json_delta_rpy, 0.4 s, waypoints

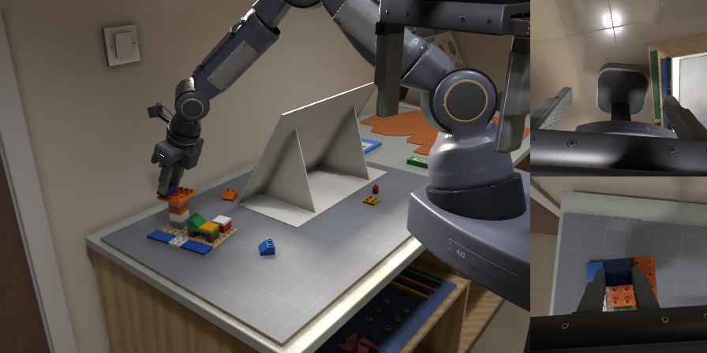R 434 -648 125, 17 -35 -92, -90 -44 0, 30. L 468 72 454, 0 0 -100, 0 -100 0, 110. Base. Camera 812 327 577, -50 -77 -39, -83 56 -3

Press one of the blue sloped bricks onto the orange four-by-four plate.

{"right": {"position": {"x": 1.2, "y": -1.3, "z": -2.9}, "grip": 0.00}, "left": {"position": {"x": 0.5, "y": -0.4, "z": -0.2}, "rotation": {"roll": -0.1, "pitch": -0.1, "yaw": 0.0}}, "base": {"forward": -0.3, "left": -0.1, "turn_left": 0.0}}
